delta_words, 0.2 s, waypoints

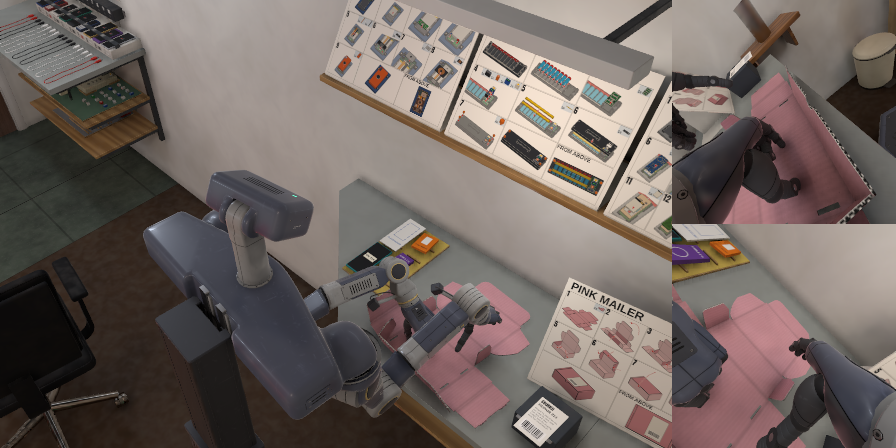R 289 1438 1108, -12 99 -10, 60 15 79, 96, tips 15 -26 115, 21 120 115, 4 120 117, -13 121 113, -28 116 93. L 157 1528 1145, 1 100 1, -64 0 77, 33, tips 15 -13 124, 15 -80 125, 6 -43 74, -10 -40 66, -21 -39 59. Base. Camera 1545, -3 68 73, 100 5 0

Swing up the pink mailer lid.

R right 9 down 4 near 1 tipaway 2 ccw 16 tipright 2t500500500i500500500l499502498 L left 5 down 18 tipleft 1t501499501i501498501m500500500r500500500l500500500 B500500500
